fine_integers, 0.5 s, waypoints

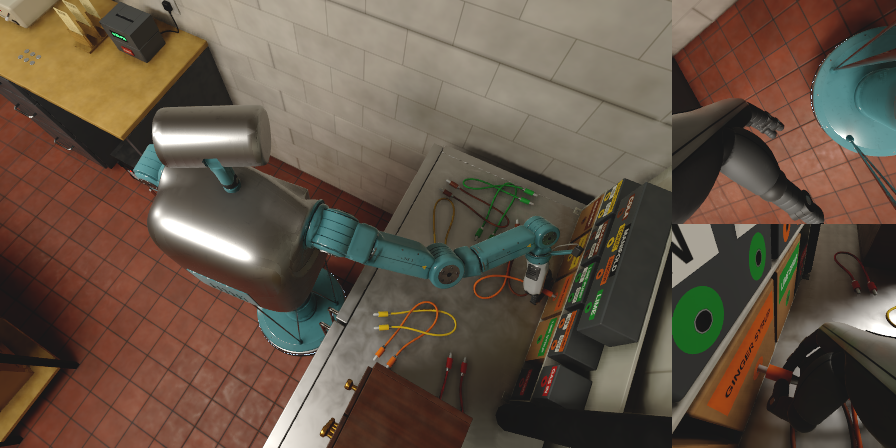R 193 -812 1104, 11 -57 -81, -94 20 -26, 2, tips 18 37 105, 18 62 107, 6 45 62. L 93 230 657, -75 -4 -66, -65 -16 75, 96, tips 15 12 123, 21 -106 124, 4 -106 125. Base. Camera -269 -405 2282, 34 19 -92, 38 -92 -5
19280,-81194,110383,16515,-22095,7916,190,1790,3680,10531,1791,6196,10725,641,4544,6225,9346,23011,65740,18696,-15662,-8095,9600,1516,1199,12309,2120,-10569,12423,412,-10623,12529,0,0,0

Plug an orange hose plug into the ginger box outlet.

19248,-82856,110645,16517,-22085,7924,9,2190,5880,9131,2275,3980,9335,641,4467,6309,9373,22991,65753,18703,-15662,-8100,9600,1516,1197,12310,2120,-10564,12425,412,-10617,12530,14,-6,2
